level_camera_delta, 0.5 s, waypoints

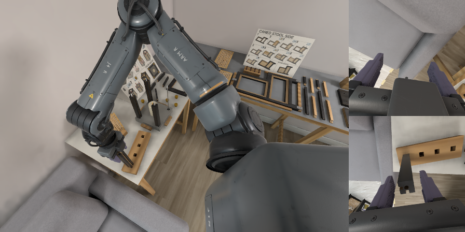R -235 581 214, 0 100 0, 23 0 97, 52. L -480 619 -136, 0 100 0, 7 0 100, 94. Base. Head -86 55. Camera 795, 0 82 58, 100 0 0

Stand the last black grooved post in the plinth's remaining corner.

R500518500500500500460 L500500500 E500500
